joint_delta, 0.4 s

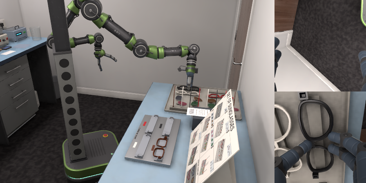R joints 15 43 48 -38 -103 -76, 647 -438 928, 0 1 -100, 56 83 0, 26, tips 0 -22 145, 12 21 147, -12 20 146. L joints -3 -47 143 0 -104 -12, 235 192 919, 51 -16 -84, -82 20 -53, 126, tips 0 75 145, 12 -74 147, -12 -74 147. Torso joints 689. Base. Camera -148 -1780 1652, 27 85 -44, 95 -31 -2

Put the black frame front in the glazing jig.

R500497531495477482485t500505499i500495499m500496499 B500500500
